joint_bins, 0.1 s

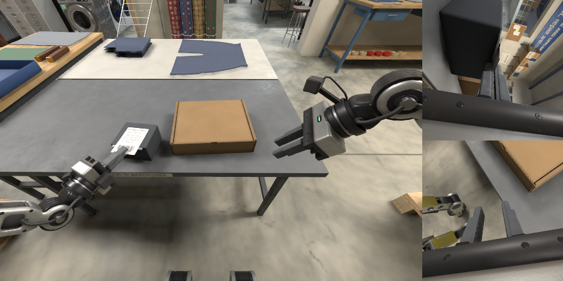R joints 58 71 -58 129 -87 63 -16, 373 -165 174, 20 54 -82, 94 -35 0, 30. L joints 62 73 -121 107 -93 -55 69, 437 270 77, 89 -47 0, 0 0 100, 0. Torso joints 409. Base. Head 0 48. Camera 119 0 480, 67 0 -74, 0 -100 0

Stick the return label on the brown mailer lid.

128 128 128 128 128 128 128 69 131 131 128 132 130 135 127 0 128 128 128 128 128 128
